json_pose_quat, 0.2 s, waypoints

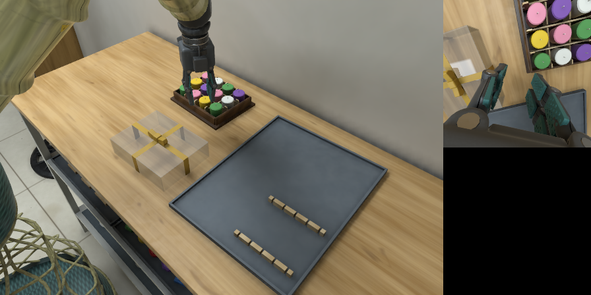R 700 -102 132, 0 0 -100, 94 -35 0, 44. Base. Camera 307 -778 675, 40 60 -69, 81 -58 -3
{"arm": {"position": [0.700, -0.102, 0.132], "rotation": [0.000, -0.823, -0.569, 0.000], "gripper": 0.044}, "base": [0.000, 0.000, 0.000]}

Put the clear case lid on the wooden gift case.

{"arm": {"position": [0.665, -0.106, 0.137], "rotation": [0.001, -0.778, -0.628, 0.001]}}
